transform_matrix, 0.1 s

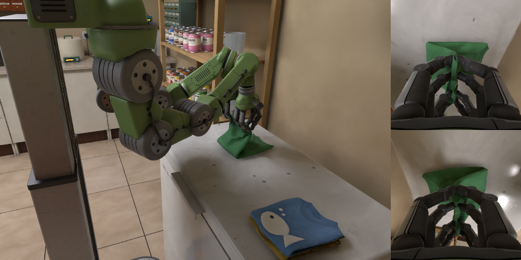R 564 58 121, 17 8 -98, -98 -7 -18, 0, tips 18 -6 143, 18 7 144, -18 9 144, -18 -8 144. L 556 157 121, 18 -5 -98, 98 10 18, 0, tips 18 8 144, 18 -8 144, -18 -9 144, -18 9 144. Base. Camera 3 -798 560, 33 85 -42, 93 -36 1
right matrix: 0.087 -0.981 0.172 0.564 -0.994 -0.074 0.077 0.058 -0.063 -0.177 -0.982 0.121; gripper: 0.000; thumb: 0.018 -0.006 0.143; index: 0.018 0.007 0.144; middle: -0.018 0.009 0.144; ring: -0.018 -0.008 0.144
left matrix: -0.089 0.979 0.182 0.556 0.994 0.100 -0.053 0.157 -0.070 0.176 -0.982 0.121; gripper: 0.000; thumb: 0.018 0.008 0.144; index: 0.018 -0.008 0.144; middle: -0.018 -0.009 0.144; ring: -0.018 0.009 0.144
base: 0.000 0.000 0.000

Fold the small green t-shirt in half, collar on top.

right matrix: 0.088 -0.977 0.196 0.587 -0.994 -0.073 0.082 0.061 -0.066 -0.202 -0.977 0.113; thumb: 0.018 0.012 0.133; index: 0.018 -0.022 0.125; middle: -0.018 -0.021 0.125; ring: -0.018 0.023 0.125
left matrix: -0.087 0.975 0.206 0.581 0.994 0.099 -0.048 0.158 -0.068 0.200 -0.977 0.113; thumb: 0.018 -0.012 0.133; index: 0.018 0.021 0.125; middle: -0.018 0.023 0.124; ring: -0.018 -0.022 0.125
